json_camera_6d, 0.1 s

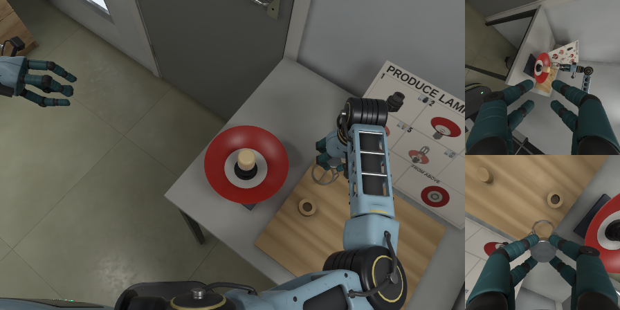R 252 13 870, 1 40 92, -100 -7 3, 13, tips 20 -13 129, 19 17 130, -19 17 130, -19 -15 130. L -364 -142 768, 86 22 45, 51 -34 -79, 26, tips 18 21 131, 19 -21 131, -19 -21 131, -19 21 131. Base. Camera 981, -1 -40 -92
{"right": {"position": [0.252, 0.013, 0.870], "rotation": [-0.074, 0.914, -0.399, -0.997, -0.065, 0.035], "gripper": 0.013, "thumb": [0.020, -0.013, 0.129], "index": [0.019, 0.017, 0.130], "middle": [-0.019, 0.017, 0.130], "ring": [-0.019, -0.015, 0.130]}, "left": {"position": [-0.364, -0.142, 0.768], "rotation": [0.021, -0.912, 0.410, 0.506, -0.344, -0.791], "gripper": 0.026, "thumb": [0.018, 0.021, 0.131], "index": [0.019, -0.021, 0.131], "middle": [-0.019, -0.021, 0.131], "ring": [-0.019, 0.021, 0.131]}, "base": [0.000, 0.000, 0.000]}

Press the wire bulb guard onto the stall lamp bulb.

{"right": {"position": [0.237, 0.006, 0.858], "rotation": [-0.074, 0.914, -0.399, -0.997, -0.065, 0.035], "gripper": 0.000, "thumb": [0.019, 0.005, 0.122], "index": [0.019, -0.012, 0.114], "middle": [-0.018, -0.013, 0.113], "ring": [-0.019, 0.013, 0.115]}, "left": {"position": [-0.364, -0.142, 0.768], "rotation": [0.021, -0.912, 0.411, 0.505, -0.345, -0.792], "gripper": 0.025, "thumb": [0.018, 0.021, 0.131], "index": [0.019, -0.021, 0.131], "middle": [-0.019, -0.021, 0.131], "ring": [-0.019, 0.021, 0.131]}, "base": [0.000, 0.000, 0.000]}
